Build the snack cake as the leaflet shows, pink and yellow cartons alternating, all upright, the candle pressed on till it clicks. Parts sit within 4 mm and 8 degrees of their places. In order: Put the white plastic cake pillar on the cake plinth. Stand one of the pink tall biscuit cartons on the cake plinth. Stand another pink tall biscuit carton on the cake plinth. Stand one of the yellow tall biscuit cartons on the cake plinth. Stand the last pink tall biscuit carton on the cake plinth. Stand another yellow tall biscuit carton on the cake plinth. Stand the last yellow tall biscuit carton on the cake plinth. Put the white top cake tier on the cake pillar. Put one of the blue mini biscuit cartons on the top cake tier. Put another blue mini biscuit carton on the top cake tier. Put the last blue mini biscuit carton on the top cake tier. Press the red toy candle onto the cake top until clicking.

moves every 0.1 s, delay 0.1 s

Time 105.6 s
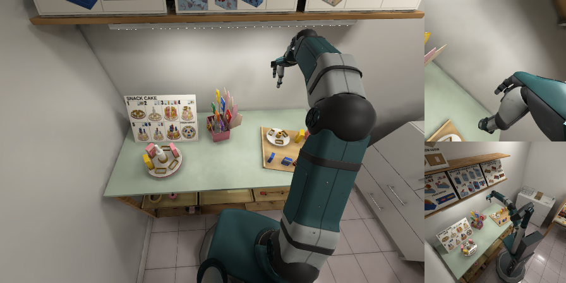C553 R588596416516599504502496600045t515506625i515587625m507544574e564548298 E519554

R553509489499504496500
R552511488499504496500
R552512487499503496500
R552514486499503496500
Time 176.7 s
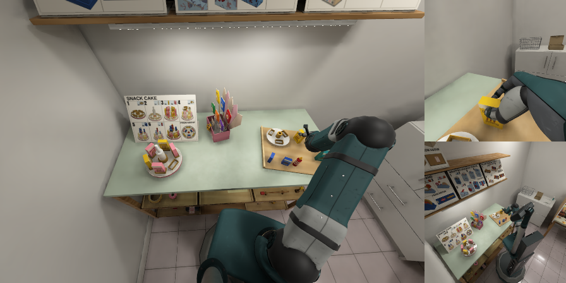C553 R644670392485572568598500521009t515530624i516564625m506543573e593566303 E519554

R501498502486491496500
R500499502487490496500m500500499
R500499502487490496500
R501499503488489495500
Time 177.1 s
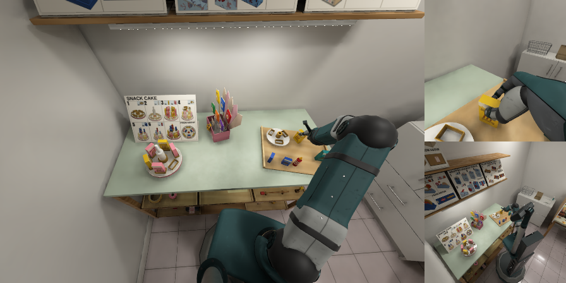C553 R644670392482585550594500534009t515530624i515564626m506544572e592565303 E519554

R501499503488489495500
R500499502489488495500
R500499502490488494500
R500499502490487494500
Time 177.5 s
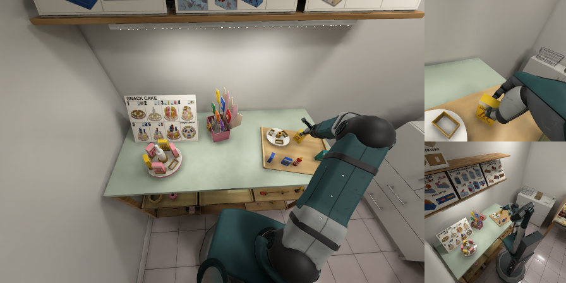C553 R644670393482593532587500549009t515530624i515564626m506544572e592566304 E519554

R500500503491487494500
R500500503491487494500
R499500502492487493500
R499500502493487493500
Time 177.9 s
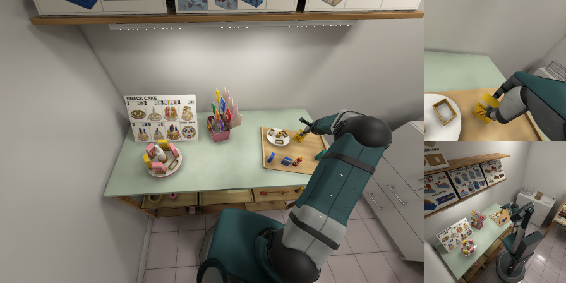C553 R645670393487598515576500565009t515530624i515564626m506544572e592567305 E519554

R499499502493486493500
R499500502493486492500
R498500502494486492500
R498500502494486492500
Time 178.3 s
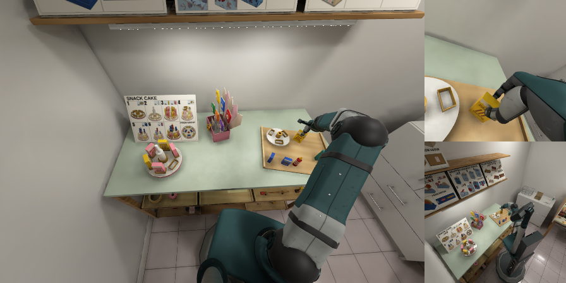C553 R645670393496600503561500579009t515530624i515564626m506544572e592568306 E519554

R498500501495486492500
R499500501495487492500
R498500501496487492500
R498501501496487491500
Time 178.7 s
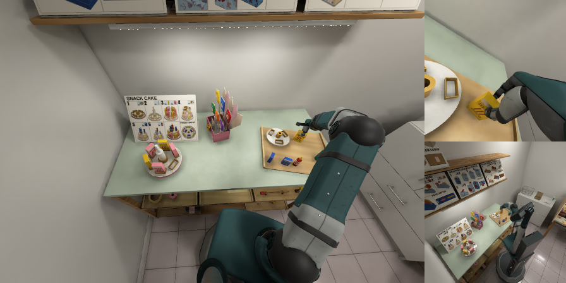C553 R645670393508600496544500590009t515530624i515564626m506544572e591569306 E519554

R498500500497489492500
R499500500498491494500
R499500500499494496500
hold
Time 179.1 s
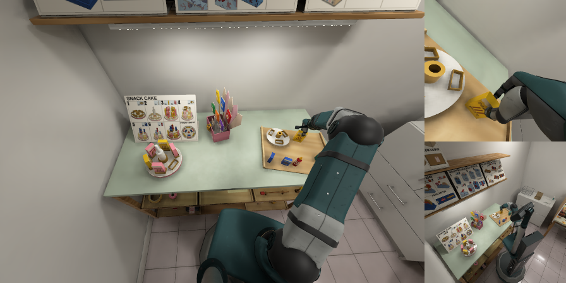C553 R644670394520598494529500596009t515530624i515564626m506544572e590568306 E519554

R500500500
R500500500500500500500
hold
R500500500
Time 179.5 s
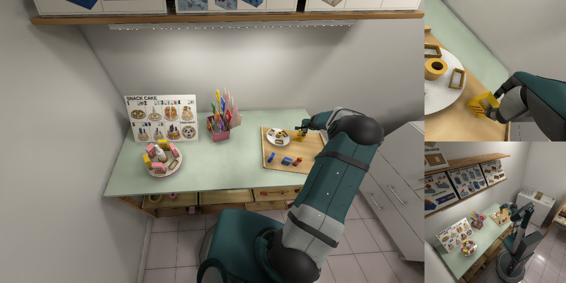C553 R644670394521598494528500596009t515530624i515564626m506544572e590568306 E519554

hold
hold
Rt501506499i501494498m500500499
R500498500t501507499i501493498m500500497
R500488500i501493498
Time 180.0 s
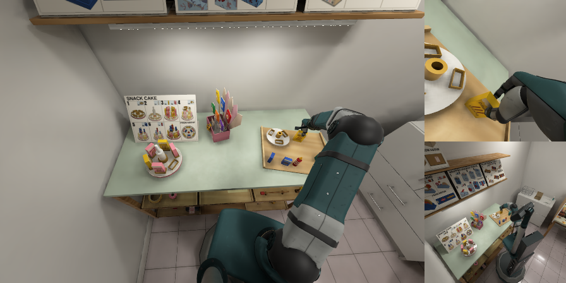C553 R644670394521598494528500596008t515530624i516563625m506544571e590568306 E519554

R499475500m500500497
R493461497500499500500t501507498m500500497
R487452494m500500497
R484448492500498500500m500500497
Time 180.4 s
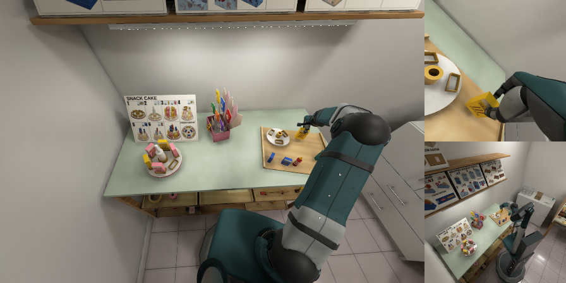C553 R642658393521598495527499596008t515531624i516563625m506544567e586559301 E519554

R484448492
R484449492499498501500
R483449492
R483449491499498500500
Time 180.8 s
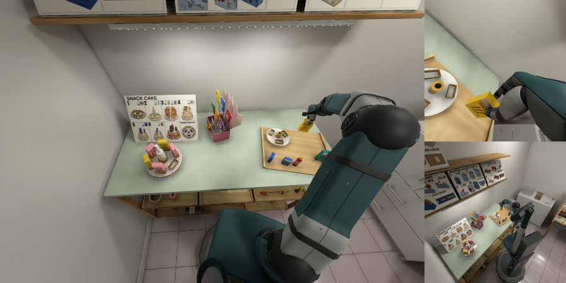C553 R635636389521598495525500597008t515531624i516563625m507544565e579548292 E519554

R483449491500498500500
R482449492500498500500
R481450494499498500500
R477452496499497500500
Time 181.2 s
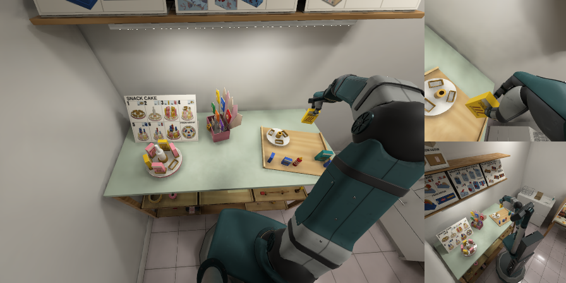C553 R628614386521598496522499598008t515531624i516563625m507544565e572540283 E519554

R472454498500496500500
R467457500500494500500
R463460503499493500500
R459465506499493500500
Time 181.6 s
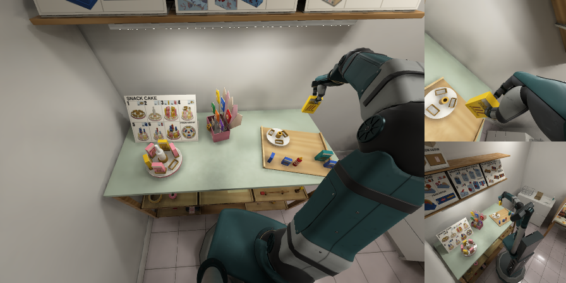C553 R616595385522597497515499599008t515531624i516563625m507544565e566536277 E519554

R456469508499492500500
R452473508500491500500
R450476508500491500500
R448481508500490500500
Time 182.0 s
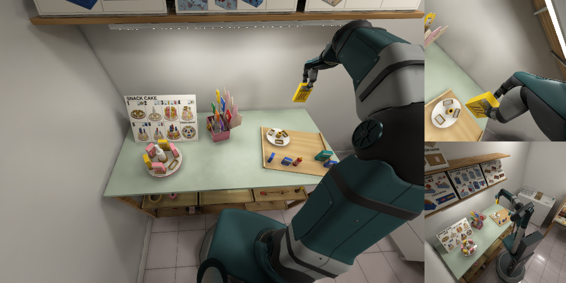C553 R597582388523597500502500600008t515531624i516563625m507544565e561534275 E519554

R447483508500490500500
R446486507500490500500
R445488505500489500500
R444491504500489500500
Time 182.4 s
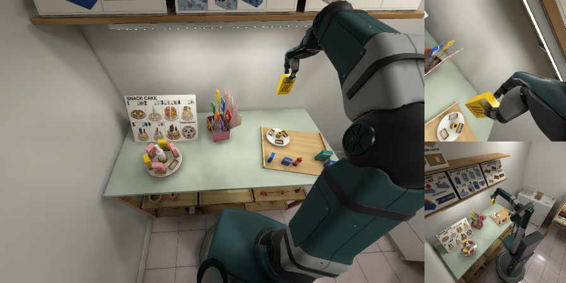C553 R575575391523597503487500599008t515531624i516563625m507544565e556534274 E519554

R443493502499489500500
R443494501499489500500
R443496499500489500500
R443498496500490501500
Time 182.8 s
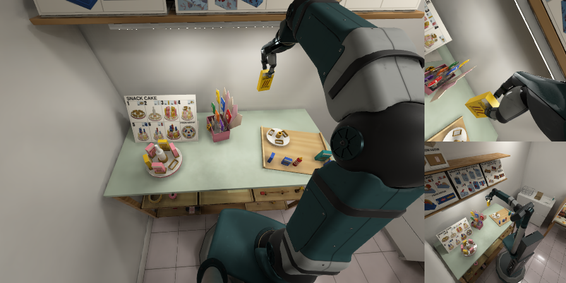C553 R552572392523597506470501596008t515531624i516563625m507544565e552534274 E519554

R443498494500489501500
R443499493500489500500
R444500492500489500500
R444501490500489500500
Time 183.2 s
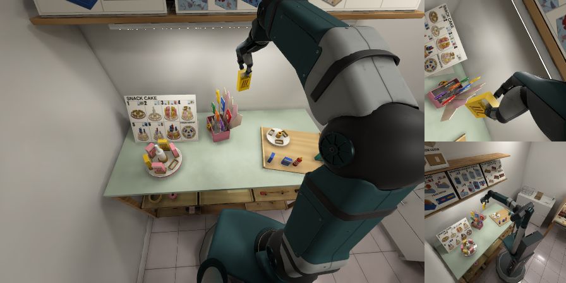C553 R529571390521597510455501590008t515531624i516563625m507544565e547534274 E519554

R444502487500489500500
R445504484500489500500
R446505482500489500500
R447505480500489500500
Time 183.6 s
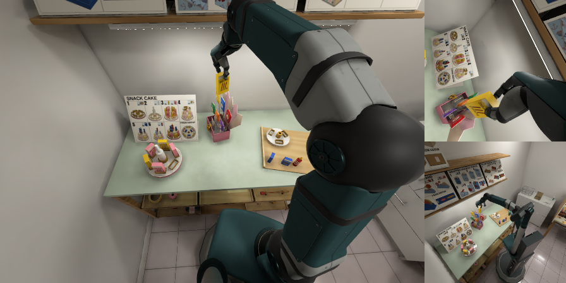C553 R506573384520597513441501581008t515531624i516563625m507544565e543534273 E519554

R448506478500489501500
R449508476500489501500
R450510474500489500500
R452513473500489500500
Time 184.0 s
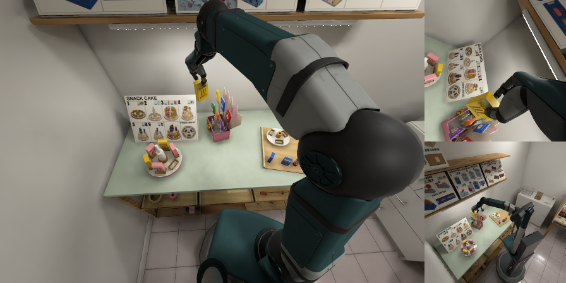C553 R485576376518597516429501570008t515531624i516563625m507544565e539534271 E519554

R453515471500490501500
R456518470500490501500
R458522469500490500500
R461527470500490500500
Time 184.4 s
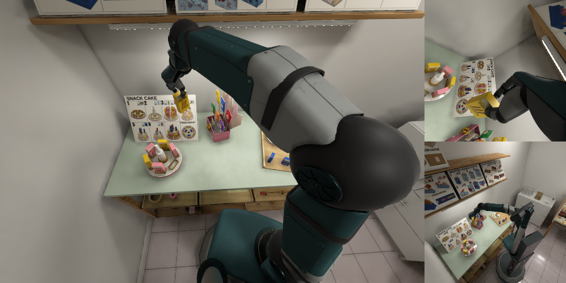C553 R466583364515597519419501559008t515531624i516563625m507544565e535533268 E519554

R465533472500491500500
R471539475500493501500
R477544478500494501500
R483548483500495500500
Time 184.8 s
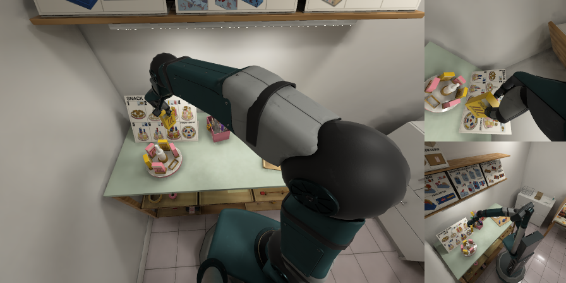C553 R453598354513597521413501549008t515531624i516563625m507544565e532534267 E519554

R487551487500497500500
R489553489500498501500
R490552489500498500500
R491550489500497500500
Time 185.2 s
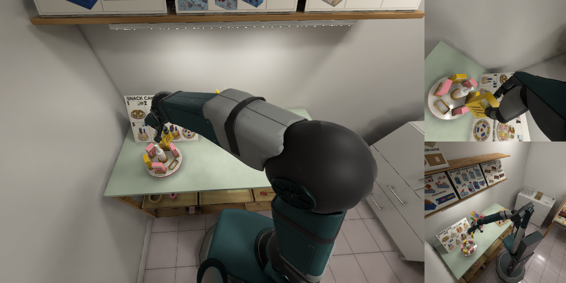C553 R448620348512597522410501544008t515531624i516563625m507544565e527536270 E519554

R492544491
R495527495500499500500
hold
R500500498
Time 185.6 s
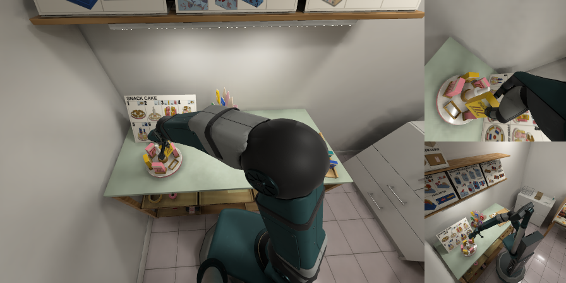C553 R445635346511597522409501542008t515531624i516563625m507544565e523539273 E519554

hold
R500501499
R499508499
R499514498501499500500
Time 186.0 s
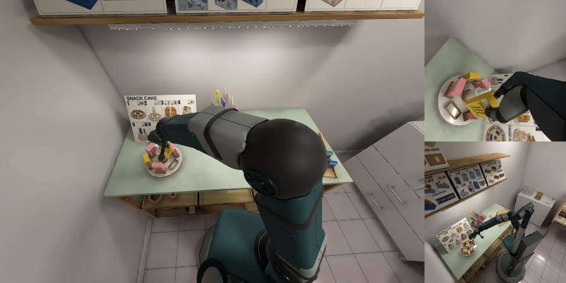C553 R445636345511597522409501542008t515531624i516563625m507544565e522539273 E519554

R499511498
hold
hold
hold
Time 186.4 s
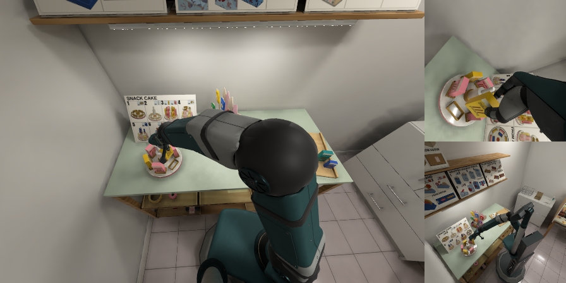C553 R445639345511597523409501541008t515531624i516563625m507544565e521540274 E519554

hold
R500509500499502501500
R501518499498503501500
R500526500
R500530500499501500500
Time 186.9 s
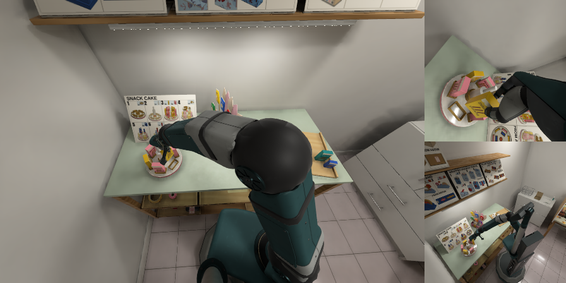C553 R445644344511597521410501543008t515531624i516563625m507544565e519542276 E519554

R500531499
R500530499
R500525500
R501518500
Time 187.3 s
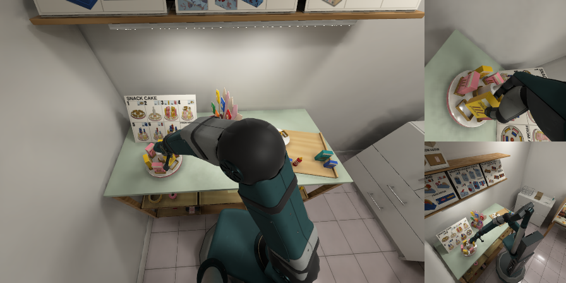C553 R445658344511597520410501543008t515531624i516563625m507544565e514546281 E519554

R501509500
hold
hold
hold
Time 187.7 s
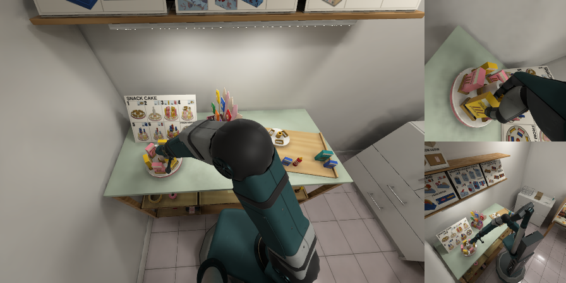C553 R445661344511597520410501543008t515531624i516563625m507544565e513547282 E519554

hold
R500503500
R500506500
R500508501500499499500
R500509501
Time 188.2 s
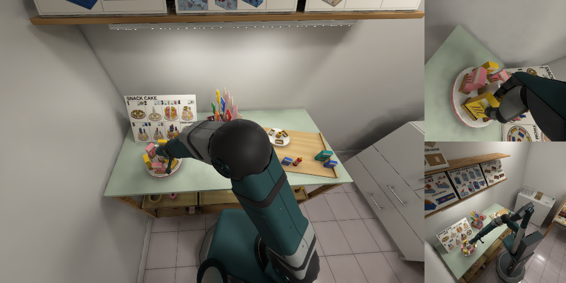C553 R445663345511597520410501543008t515531624i516563625m507544565e512548283 E519554

R501509501
R501507501
R501504501
hold
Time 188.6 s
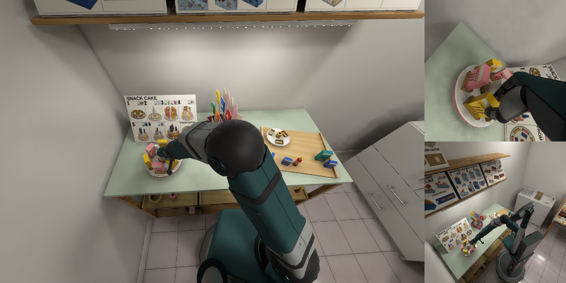C553 R445666345512597520410502543008t515531624i516563625m507544565e511550284 E519554

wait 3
Rt500503499i500496499
R500499500t501500500i500499500
Rt500498500i500502500
R500497500t500496500i500504500
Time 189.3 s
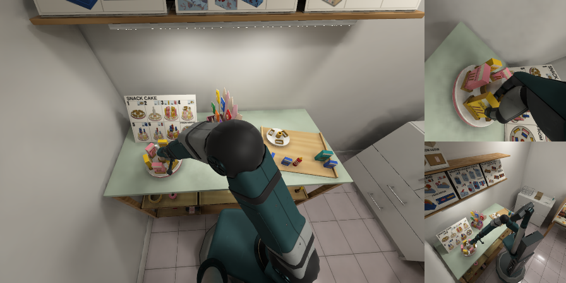C553 R445666345512597520410502543010t516529624i515564626m507544565e511550284 E519554

R500488500t500490500i500511500m500500502
R501476500t500489500i500512500m500498504
R503463503500502501500i500508500m500500506
R505453506500503502500m500500506
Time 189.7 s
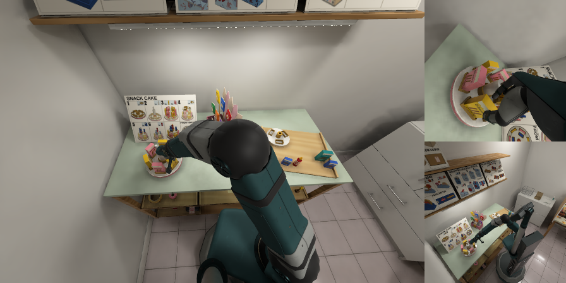C553 R445659345512597520410502543025t515519624i515575626m507542568e515546281 E519554

R506449508500504502500m500501505
R507448509499504501500
R508448509499504501500
R508448509499505502500
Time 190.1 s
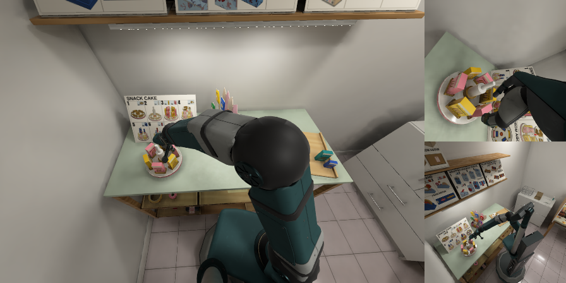C553 R447638349510598519412499548028t515517624i515577626m507543573e524539274 E519554

R510449511499506502500m500500501
R513451515499507503500
R518455520498510504500
R523460525498513505500
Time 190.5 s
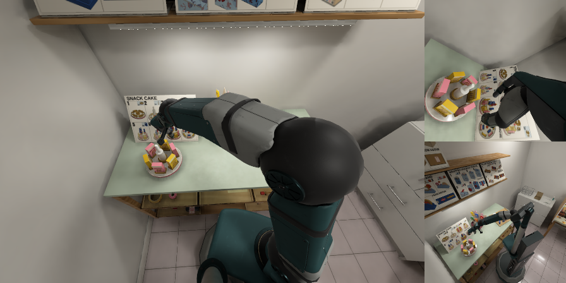C553 R452616354508598517418496557028t515517624i515577626m507543574e531535270 E519554

R527466528498515506500
R530473529498516506500
R532478529499516507500
R534482528499516507500
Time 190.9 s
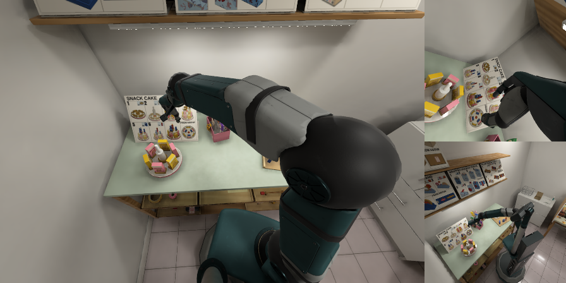C553 R463602365502599512433492574028t515517624i515577626m507543574e536534269 E519554

R535485527499516507500
R536488527499516507500
R537491526499516507500
R538492525500516507500
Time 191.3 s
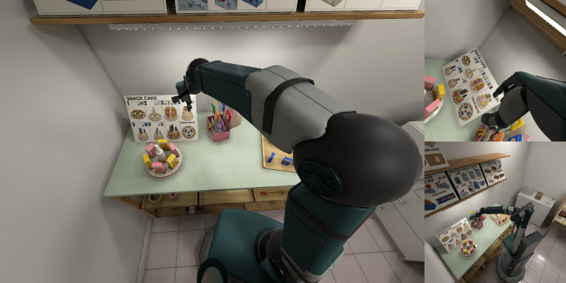C553 R477596376493599511453487587028t515517624i515577626m506543574e539533270 E519554

R539493523500515507500
R540495522500516508500
R540496521500516508500
R541497520500515508500
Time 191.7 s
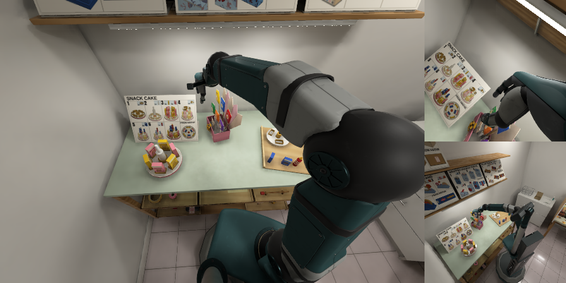C553 R492594385484598513477484596028t515517624i515577626m507543574e543533271 E519554

R542497518501515508500
R543498517501515508500
R544499516501515508500
R545500515501515508500
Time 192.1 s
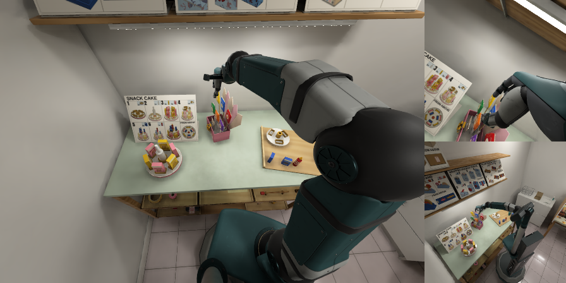C553 R509592393476595518501482598028t515517624i515577626m506543574e546533271 E519554

R545500514501515508500
R546500513502515508500
R546502511502515508500
R547503509502515509500
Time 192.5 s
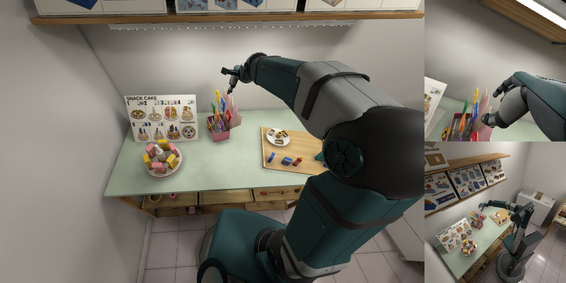C553 R527592399469592526525481595028t515517624i515577626m506543574e549533271 E519554

R548504508503516509500
R548504507503515508500
R548505505503515508500
R548507504503515508500
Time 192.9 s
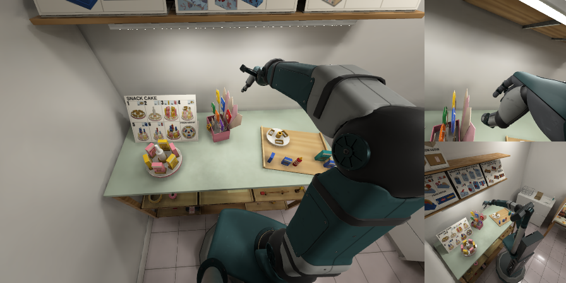C553 R546594403465586537548483586028t515517624i515577626m506543574e553533272 E519554

R549509502504515508500
R549510501504515508500
R550512499504515509500
R550515497504515508500
